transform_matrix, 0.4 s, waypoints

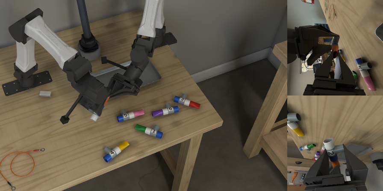R 375 -121 892, -10 40 -91, -87 -49 -12, 45. L 346 -58 921, 46 -79 -40, -9 41 -91, 12. Camera 1245 -395 2139, -54 30 -78, 44 90 4
right matrix: 0.489 -0.866 -0.101 0.375 -0.777 -0.485 0.401 -0.121 -0.396 -0.118 -0.910 0.892; gripper: 0.045
left matrix: -0.882 -0.087 0.463 0.346 -0.456 0.407 -0.792 -0.058 -0.119 -0.909 -0.399 0.921; gripper: 0.012

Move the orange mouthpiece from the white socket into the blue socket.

right matrix: 0.486 -0.869 -0.098 0.374 -0.783 -0.482 0.394 -0.120 -0.390 -0.114 -0.914 0.891; gripper: 0.041
left matrix: -0.872 -0.178 0.457 0.345 -0.490 0.358 -0.795 -0.057 -0.022 -0.917 -0.399 0.920; gripper: 0.007
